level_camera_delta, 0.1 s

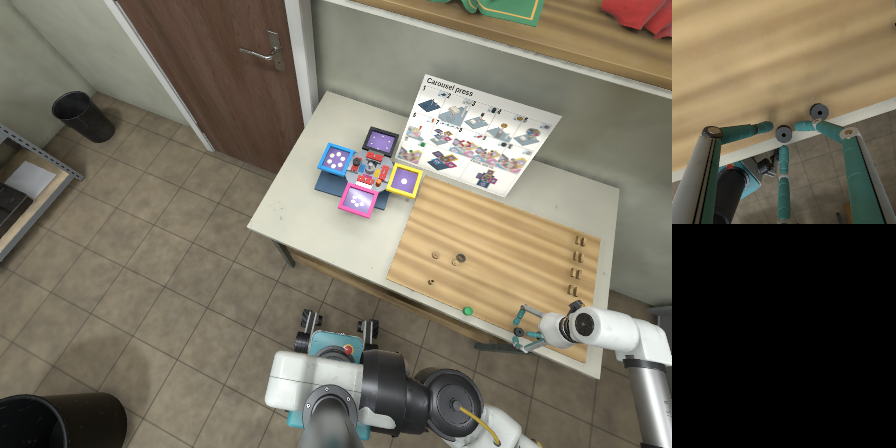R 544 932 17, 1 100 -1, 28 -1 -96, 38, tips 0 -25 199, 22 12 200, -22 13 200. Base. Camera 959, -1 93 36, 100 1 0

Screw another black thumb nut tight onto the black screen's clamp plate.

R500505500500500500501i499499500m500500500 B500500500
